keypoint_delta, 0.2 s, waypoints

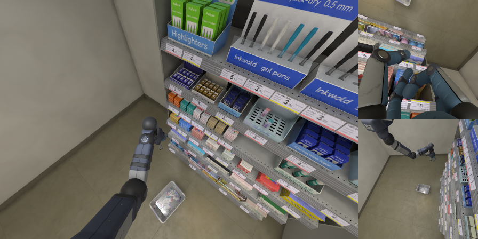R -131 747 304, 1 100 8, -41 -7 91, 47, tips 0 -32 147, -20 0 94, 0 32 147, -27 0 146. Base. Camera 1749, 0 85 53, 100 0 0

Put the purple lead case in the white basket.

R537482506502502532510490524t500500500i500500501m500500500r500500501 B500500500
